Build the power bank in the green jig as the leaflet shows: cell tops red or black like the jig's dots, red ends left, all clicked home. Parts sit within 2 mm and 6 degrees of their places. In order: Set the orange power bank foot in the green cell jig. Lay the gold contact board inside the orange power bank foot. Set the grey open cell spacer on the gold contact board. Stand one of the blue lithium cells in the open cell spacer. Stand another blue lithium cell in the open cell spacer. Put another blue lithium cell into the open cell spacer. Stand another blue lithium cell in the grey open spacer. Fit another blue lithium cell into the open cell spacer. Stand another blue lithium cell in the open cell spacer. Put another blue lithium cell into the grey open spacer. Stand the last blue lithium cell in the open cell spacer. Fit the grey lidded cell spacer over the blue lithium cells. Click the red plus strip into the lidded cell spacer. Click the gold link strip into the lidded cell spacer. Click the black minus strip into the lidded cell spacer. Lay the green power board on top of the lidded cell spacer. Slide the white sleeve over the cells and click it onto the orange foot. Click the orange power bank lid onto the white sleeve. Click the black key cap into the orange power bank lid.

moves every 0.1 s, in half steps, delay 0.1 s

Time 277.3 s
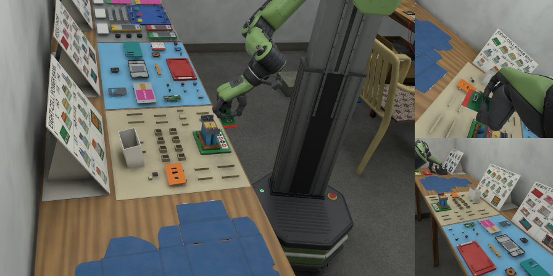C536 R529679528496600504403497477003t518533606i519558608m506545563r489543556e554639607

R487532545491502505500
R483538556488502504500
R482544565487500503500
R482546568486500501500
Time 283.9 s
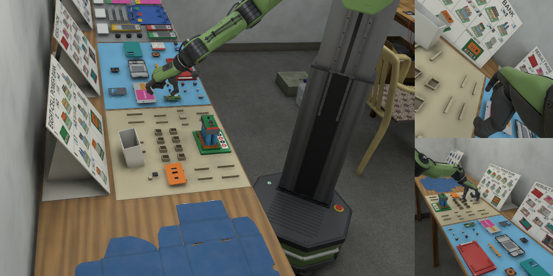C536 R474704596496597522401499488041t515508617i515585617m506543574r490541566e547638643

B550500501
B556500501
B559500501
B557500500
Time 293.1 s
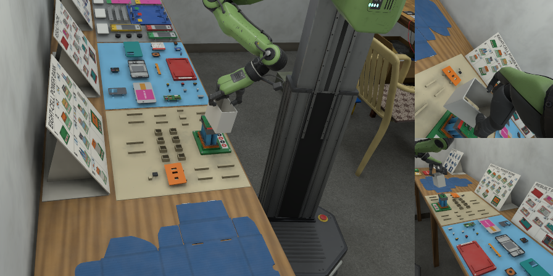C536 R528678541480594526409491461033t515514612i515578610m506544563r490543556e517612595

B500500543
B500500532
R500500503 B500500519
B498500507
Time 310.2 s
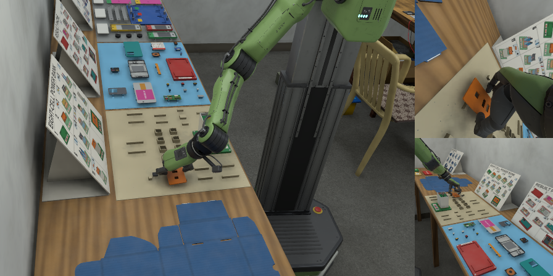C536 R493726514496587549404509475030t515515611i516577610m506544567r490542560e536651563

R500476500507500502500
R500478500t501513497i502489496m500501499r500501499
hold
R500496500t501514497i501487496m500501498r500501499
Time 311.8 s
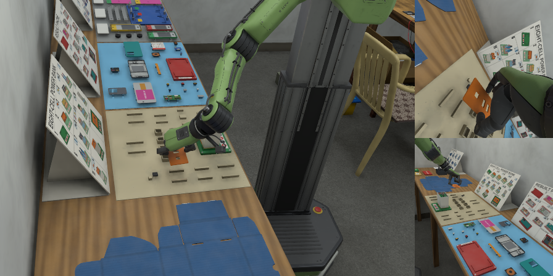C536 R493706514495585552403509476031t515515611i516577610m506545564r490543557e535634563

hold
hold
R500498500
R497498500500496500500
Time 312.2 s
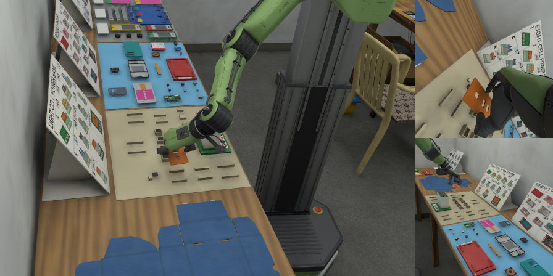C536 R493706514495585552403509476031t515515611i516577610m506545564r490543557e535635563

R490500500500490500500
R482502499500484500500
R473506501500476500500
R468508502501470502500
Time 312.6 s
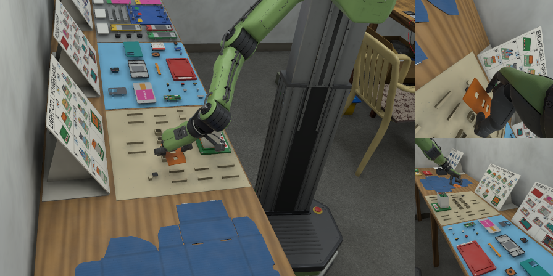C536 R490706514490585552406509467031t515515611i516577610m506545564r490543557e534634564

R467508503501468502500
R467508503501466502500
R466508506502464503500
R468508507502464503500
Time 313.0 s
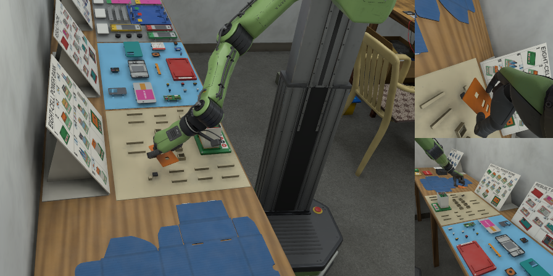C536 R482708515477584548417509445031t515515611i516577610m506545564r490543557e531632569

R470508510502464503500
R471508512502466503500
R473508514502466503500
R473508518502464503500
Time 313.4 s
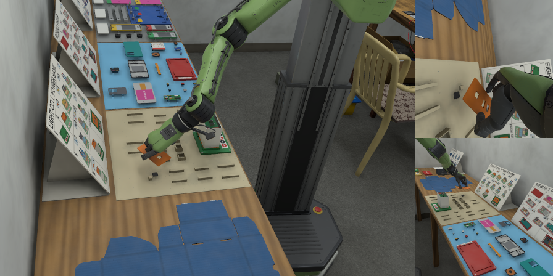C536 R475710517462582542435509425031t515515611i516577610m506545564r490543557e527630575

R474508522501464502500
R477508526501466502500
R479508529503466500500
R482508532503466500500
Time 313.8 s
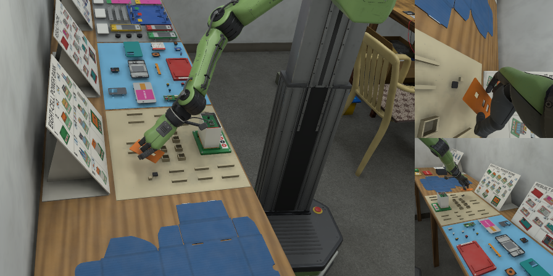C536 R469712521451581532457509410031t515515611i516577610m506545564r490543557e523626582

R487508535503466498500
R488508540503464498500
R490508543505464496500
R496508546504466495500
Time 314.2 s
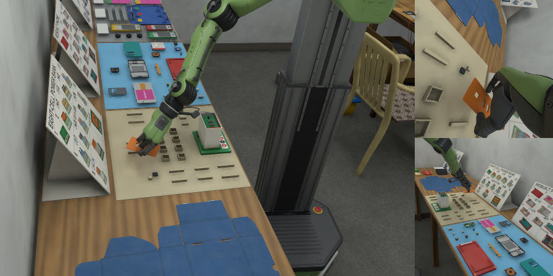C536 R465714529445581520483512402031t515515611i516577610m506545564r490543557e519620589

R500506548505466494500
R505506555504466492500
R508506559504466492500
R513506563505468491500
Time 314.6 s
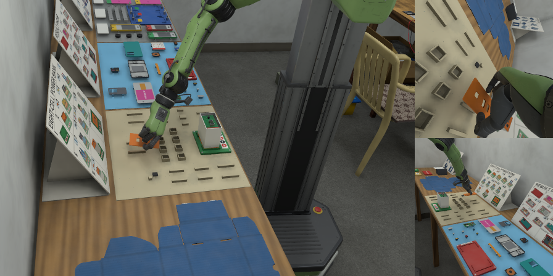C536 R465716540445583508510516402031t515515611i516577610m506545564r490543557e517615595

R518508569504468489500
R526508573503466488500
R533506578503466488500
R539506583503468488500
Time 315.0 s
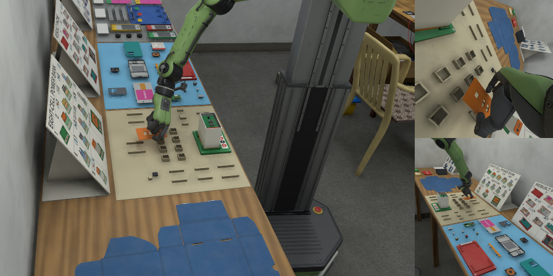C536 R470718555452587497536516408031t515515611i516577610m506545564r490543557e516612601

R546506588500470487500
R553506588499472488500
R557504587499474488500
R561504585496478488500
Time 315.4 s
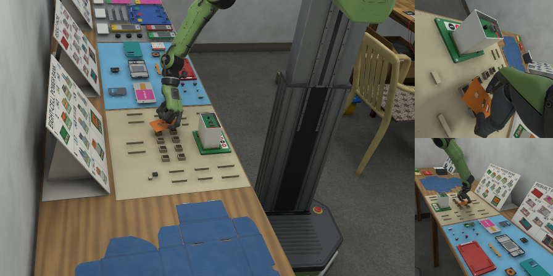C536 R481719573461591487557512419031t515515611i516577610m506545564r490543557e518610610

R564504579493480491500
R565504574491482492500
R564504567491484495500
R559504553492488496500
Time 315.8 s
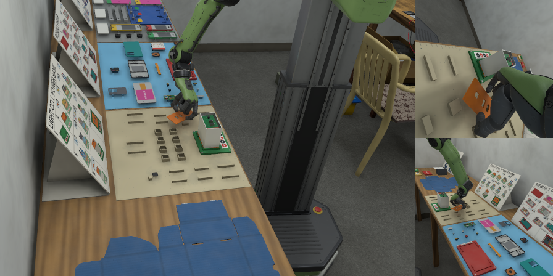C536 R494720588469592478568505426031t515515611i516577610m506545564r490543557e523610619

R548502539492492496500
R533502523493494498500
R516502511
hold
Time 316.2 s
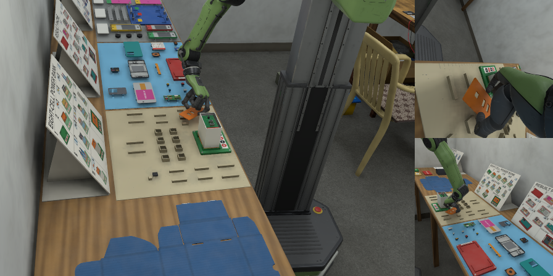C536 R505721597473591469573499432031t515515611i516577610m506545564r490543557e528612625

hold
R500512500500506500500
R503524500500510503500
R503524500499506506500
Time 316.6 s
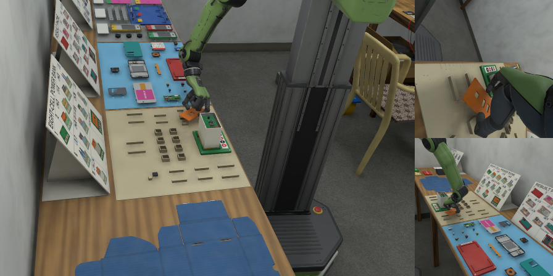C536 R505723597472591470571499429031t515515611i516577610m506545564r490543557e529613625

R500516500499502506500
R500510500
R500506500500500503500
hold
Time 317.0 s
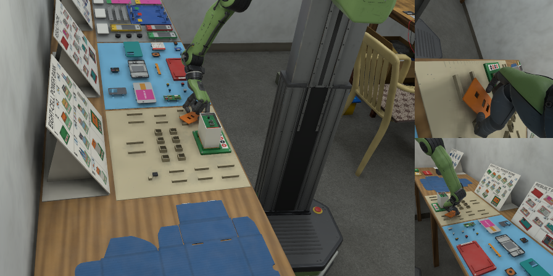C536 R505726597468590470569501428031t515515611i516577610m506545564r490543557e532617625

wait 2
R500502500t502517495i502485496m500500499r500501499
Rt502513497i502488497
Rt500505499i500496499m500500499r499500500
R502500499500500500500t500499502i500500501m500500501r500499501
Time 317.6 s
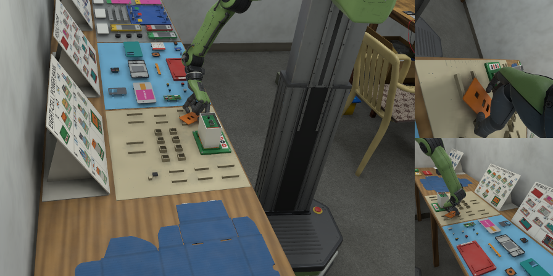C536 R505727597467590470569501428031t515516611i516577611m506545563r490543556e532618625

Rt500498504i500502504m500500501
R500500500t500497505i500503505
Rt499498504
R500498500
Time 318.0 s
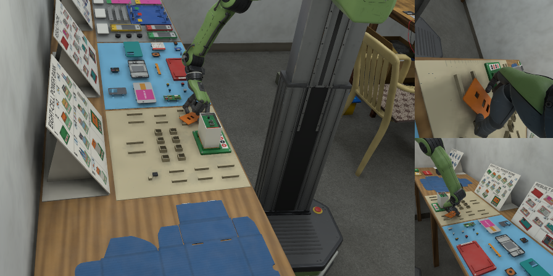C536 R505727597467590470569501428035t514513615i515580615m506545564r490542557e532618625

R500488500500498497500
R496478498502496493500t501500500i500499500
R484474492507502492500t501499499i500501500m500499503r500499502
R473478485511510489500t501500495i499501496m500499511r500498509
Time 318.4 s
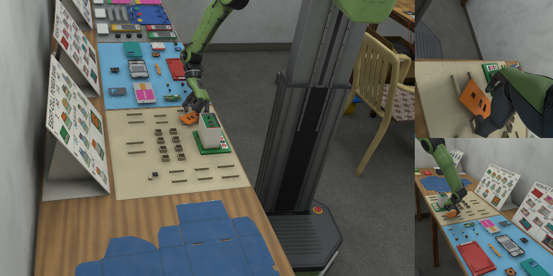C536 R504724597471591471570500429035t514513616i515580616m506545564r490542557e530615625

R464480473516518488500t501502499i500498500m500499510
R459482463520524487500t501500497i500500497
R458484452519528488500t500503499i500496499
R460486445517530492500t500509498i501492497m500500497r500500497
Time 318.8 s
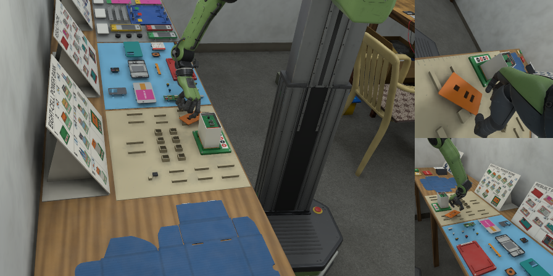C536 R496720591476596487559504419033t515513613i515580613m506544574r490540566e523608621

R461488434515530493500t500499498i500502499m500500501r500500501
R464488424512532496500m500500501r500500501
R471490416509534498500t500494499
R477490412504534499500t500497500
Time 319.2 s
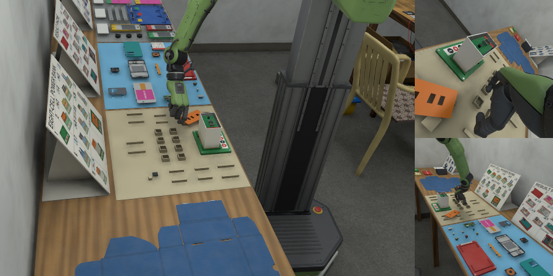C536 R489717579479598501542510410031t515515611i515579612m506544574r490540566e516604613

R486490407503536500500
R494490408500536500500
R507490411497536500500
R516492417496536501500
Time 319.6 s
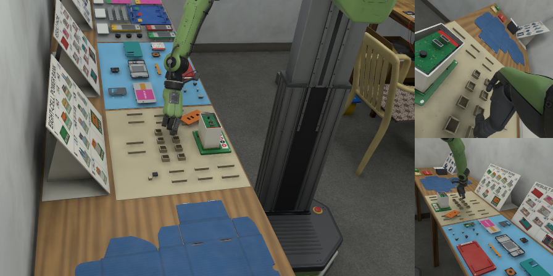C536 R485715557482598509513512402035t515512611i515581612m506544574r490540566e512602605

R524492423494534499500
R530490431494534499500
R534490443494534499500
R538490451493534498500
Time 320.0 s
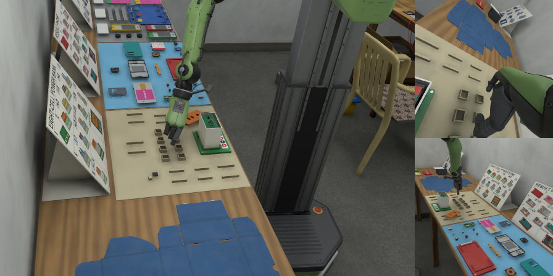C536 R491712541485598510486508401035t515512611i515581612m506544574r490540566e511602600

R541490461493534498500
R543490467495534496500
R542490475495536496500
R539490482494536495500
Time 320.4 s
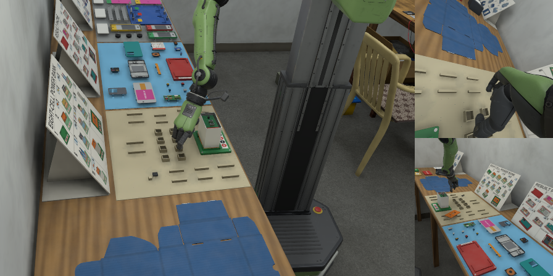C536 R500710533490599509461504408035t515512611i515581612m506544574r490540566e512605600

R534490489495534496500
R532490493495534496500
R530490497495534496500
R527490502495534496500
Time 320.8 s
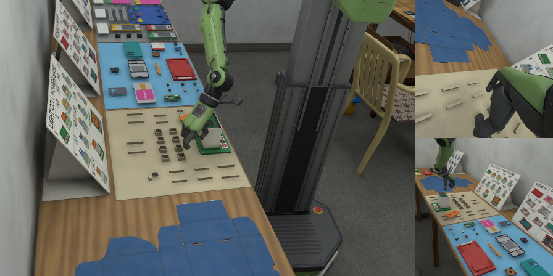C536 R508708530495600507438503422035t515512611i515581612m506544574r490540566e515610601

R524492504496536498500
R522492506496534498500
R521492507496534498500
R516490508496534498500
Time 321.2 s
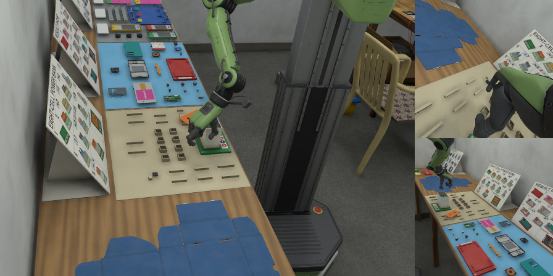C536 R513706531499600505419502441035t515512611i515581612m506544574r490540566e518614602

R515492509494536499500
R513492510494536499500
R513492513494534499500
R511490514494534499500
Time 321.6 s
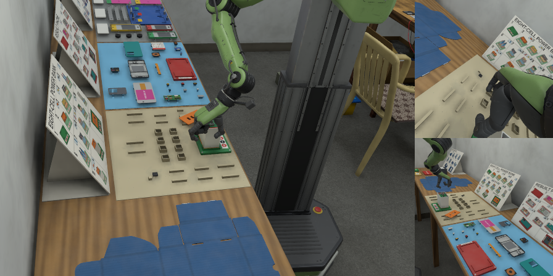C536 R516704533501600500406501465035t515512611i515581612m506544574r490540566e521618603

R508492514496534501500
R508492514494534502500
R508492514494534502500
R508492517494534502500
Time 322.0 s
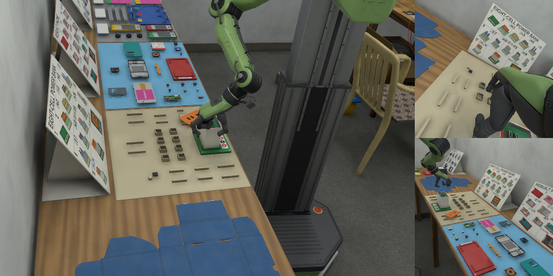C536 R518702536500600496400499491035t515512611i515581612m506544574r490540566e523621604

R508492517494534502500
R506490518494536505500
R506490518494536505500
R508492519494534505500
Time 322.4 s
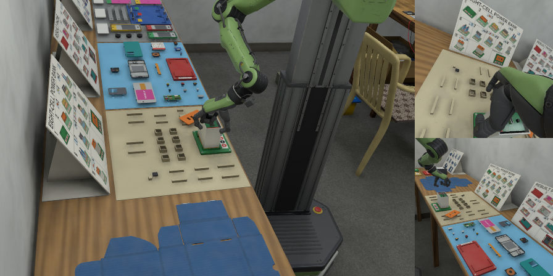C536 R519700539495600491402497518035t515512611i515581612m506544574r490540566e526624604

R508492519494534505500
R506492521492534506500
R506492521492532506500
R508492519493530508500
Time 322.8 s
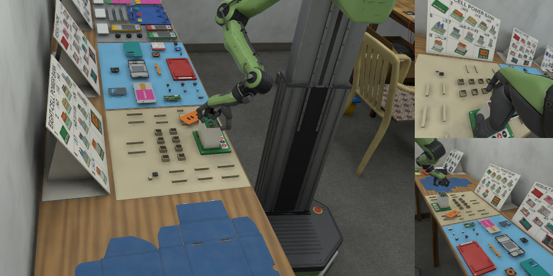C536 R521698544488599488410494543035t515512611i515581612m506544574r490540566e529627605

R505494516495526506500
R505496514496518505500
R503498508500510503500
hold
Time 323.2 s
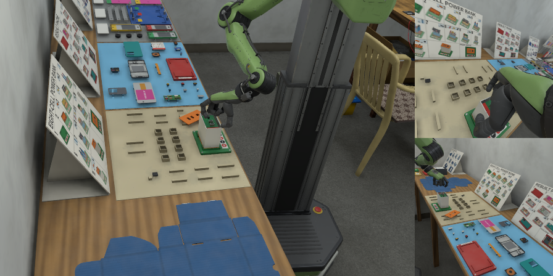C536 R522697547482597487418493557035t515512611i515581612m506544574r490540566e532629605

R500500500500500500500
hold
R500500500 B499500501
B491500508
B478500522
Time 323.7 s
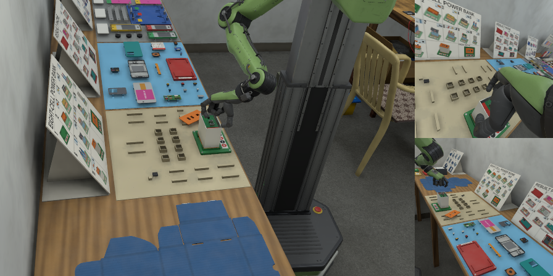C536 R522697547482597487419493558035t515512611i515581612m506544574r490540566e532630605

B463499538
R501498507 B452498550
B445497555
B445497554
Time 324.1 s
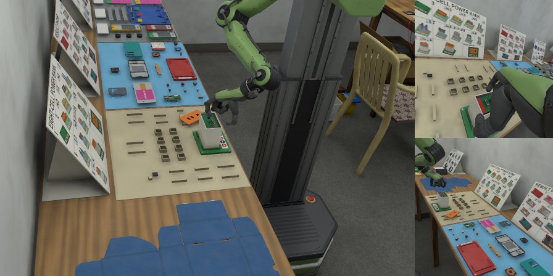C536 R526697552484597485412493547035t515512611i515581612m506544574r490540566e530630610

B451498548
B462499537
B476499524
B490500509
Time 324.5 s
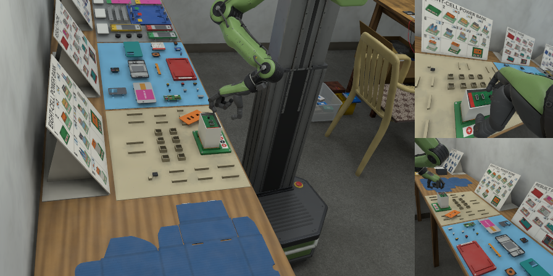C536 R530697559486597482407493535035t515512611i515581612m506544574r490540566e526630617

R502500496 B499500491
B502500473
B501500457
B500500444
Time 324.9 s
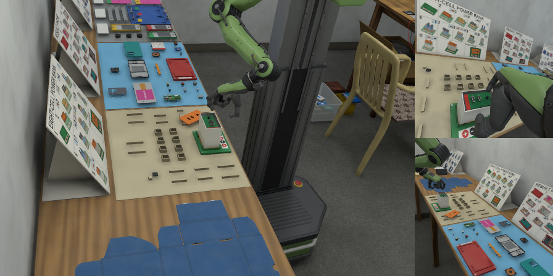C536 R527697562485597483408492539035t515512611i515581612m506544574r490540566e524629620

R498500507 B499500436
B500500432
B500500434
B500500439
